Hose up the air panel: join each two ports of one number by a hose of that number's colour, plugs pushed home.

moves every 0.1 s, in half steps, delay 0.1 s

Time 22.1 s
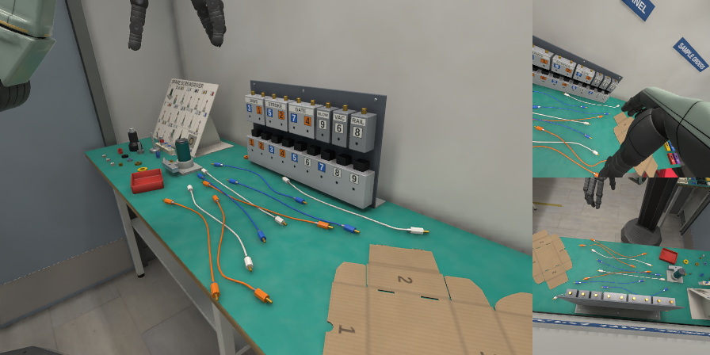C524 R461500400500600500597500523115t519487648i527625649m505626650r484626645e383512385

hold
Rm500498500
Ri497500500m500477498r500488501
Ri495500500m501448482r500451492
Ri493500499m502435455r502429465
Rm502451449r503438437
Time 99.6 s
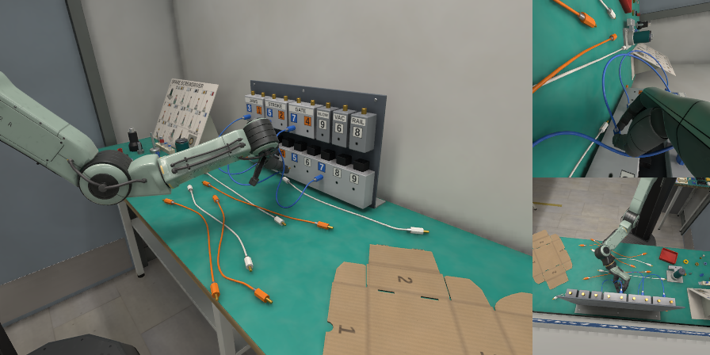C524 R508594475560565547439500579000t519544648i522571649m508554576r486552567e412565406

R499500502
hold
hold
R502500501t503520493i503480493r500499501
R507498505501500498500t503524490i503476490
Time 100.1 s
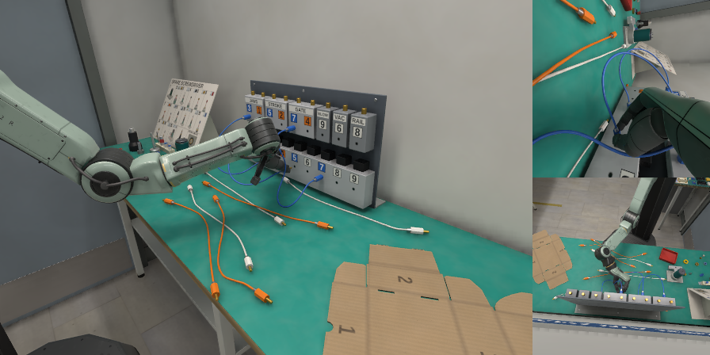C524 R508594475560565546439500579000t519544648i522571649m508554576r486552567e412565406

R511498506t503525490
R509500505
R507500505t503523491i504477491m500501500r500501499
R507498505t504523491
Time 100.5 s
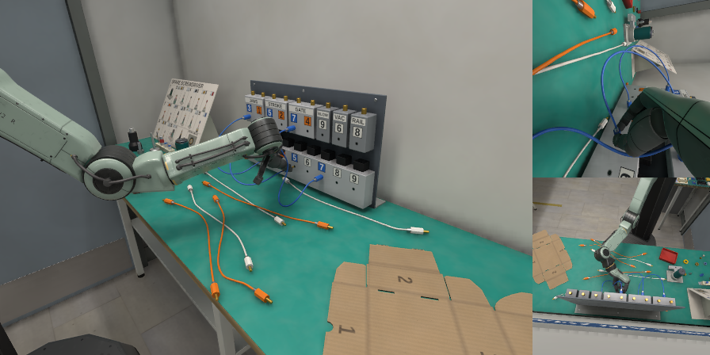C524 R510594476561564547439500579000t518544648i521571649m508553576r486551568e414564407

R505498504
R503500503t504521492i504479492
R505500504t505530487i506471487
R507500505t505532486i506469486
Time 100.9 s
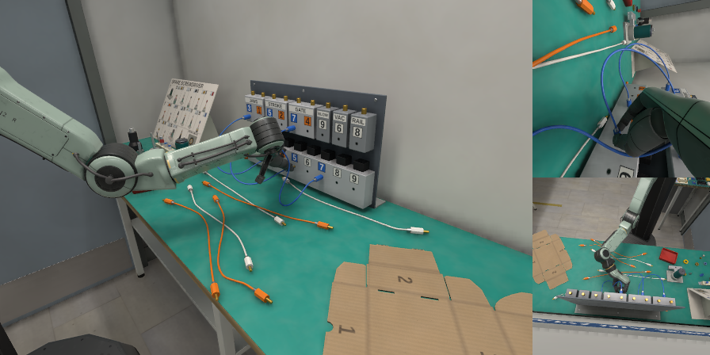C524 R511594477561564547439500579000t519544648i522571649m508554576r486552567e415563408

R511500506i506469485
R514500509i506469485
R515500512
R513500511
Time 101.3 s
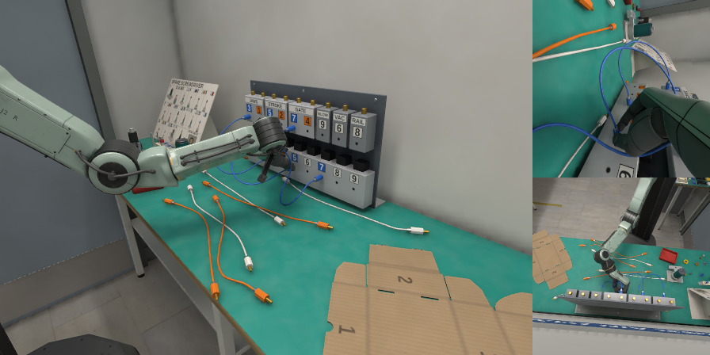C524 R512594478560565547439500579000t520544648i522570649m508554576r486552567e416561408

R517500513
R519502513
R519502513
R515502512
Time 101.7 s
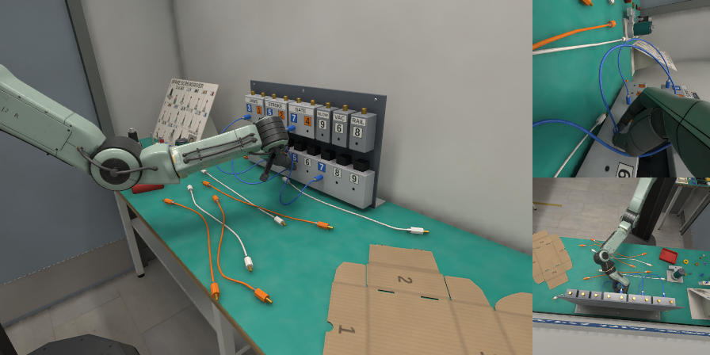C524 R513594479560565547439500579000t520544648i522570649m508554576r486552567e418560409

hold
hold
R507500505
R500500500
